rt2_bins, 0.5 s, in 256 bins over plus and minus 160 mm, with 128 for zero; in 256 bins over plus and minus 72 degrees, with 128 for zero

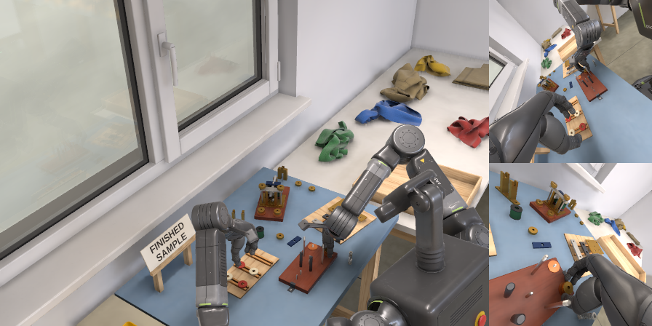R 420 -61 35, 1 0 -100, 71 -70 1, 22, tips 14 27 125, 24 65 125, 6 64 125, -9 40 58, -22 40 52. L 451 255 191, 0 0 -100, -25 97 0, 39, tips 15 -20 125, 24 -74 125, 7 -74 126, -10 -40 66, -22 -39 59. Base. Camera -361 931 1167, 64 -54 -54, -67 -75 -4

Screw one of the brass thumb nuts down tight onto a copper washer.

0 128 127 128 128 128 230 190 128 127 127 128 128 128 128 129 128 128 128 128 128 128 128 128 127 128 128 128 128 151 128 128 128 128 128 128 128 128 128 128 128 128 128 128 128 128 128 128
